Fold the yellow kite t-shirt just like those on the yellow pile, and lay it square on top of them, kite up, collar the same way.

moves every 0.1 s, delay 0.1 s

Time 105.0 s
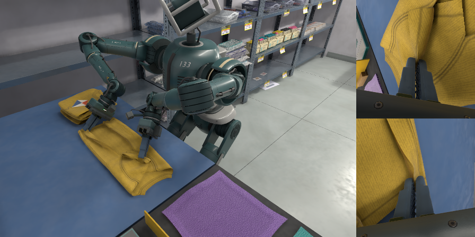C534 R405652445443565449452424457004e396587528 L469651401479565427519576562003e514579384

R497495498 L499496497
R497495498500500500517 L499496496500500500517
R497495497 L499495496
R497496497 L499496497
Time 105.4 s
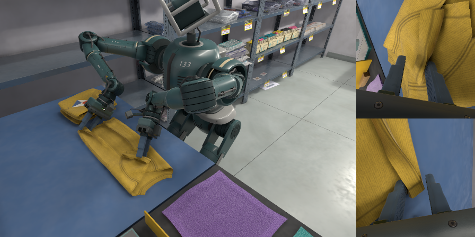C534 R404651444443565449452424457032e396586528 L469649400479565427519576562031e516578384

R499498499 L500497499
R502499502 L500499502
R504500504501500498500 L501500505502500499500
R505500504503500496500 L502500507505500499500
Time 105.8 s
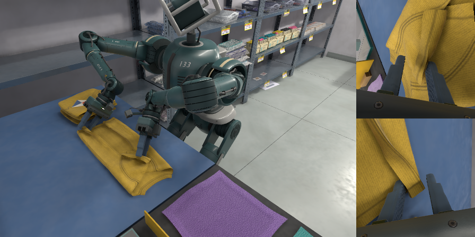C534 R404650444443565449452424457032e396585529 L469648400479565427519576562031e517577384

R505500505506500494500 L503501507508500498500
R506501505507500492500 L502501507510500497500
R506501505508500491500 L502501507511500496500
R505501505508500491500 L502501507512500497500
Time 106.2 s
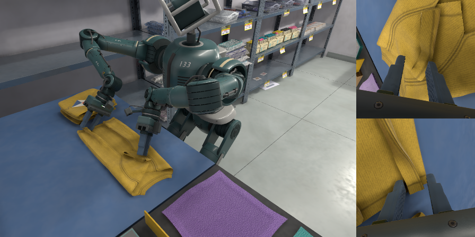C534 R406650446450574455445433451032e397583530 L470648403481574436521567571031e519578382

R504501504507500492500 L502501505510500497500
R503500503505500494500 L501501504507500498500
L500500502504500499500
hold
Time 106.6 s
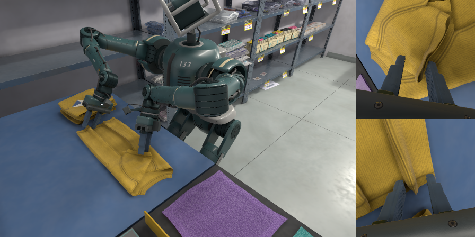C534 R408650447458582462439443445032e397581531 L470648405484582446523557579031e524578380

L500500500
hold
R500501500
R500501500501500498500 L500500500502500499500
R501501500503500497500e501495499 L500501500504500498500
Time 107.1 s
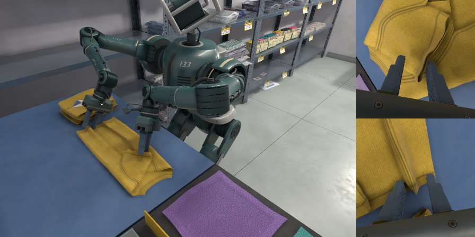C534 R408650448458583462439444445032e397581531 L470648405484583446523556579031e524578380

R501500500505500495500 L500501501506500498500
R502501501507501493500 L500502502509500497500
R501501501507501491500 L499502502511500497500
R502502502508500490500 L499502503512500496500
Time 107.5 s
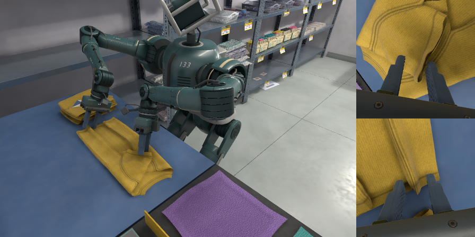C534 R408651448465589470434454441032e398580530 L470649406487589456525546585031e527579379

R503502502508500490500 L499502503512500496500
R503501501508500490500 L499502503512500496500
R503501501509500490500 L500503504512500497500
R503501502509500491500 L500503505512500496500
